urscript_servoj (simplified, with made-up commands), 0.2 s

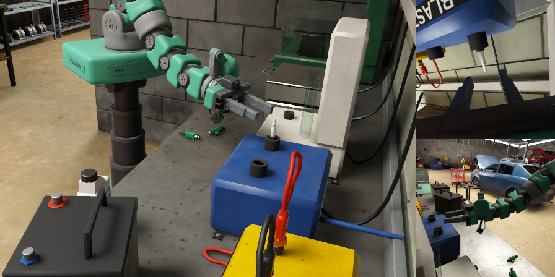R joints -19 18 35 20 111 14 -173, 830 -80 992, 97 19 -12, -19 98 1, 45. Torso joints 341. Camera 1449 -706 1342, -71 55 -44, 60 80 4
servoj([-0.3244, 0.3105, 0.6090, 0.3490, 1.9438, 0.2465, -3.0146])
rq_move(152)
set_torso([0.341])

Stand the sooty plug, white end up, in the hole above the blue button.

servoj([-0.3093, 0.2602, 0.6267, 0.3588, 1.8663, 0.1569, -3.0166])
set_torso([0.343])
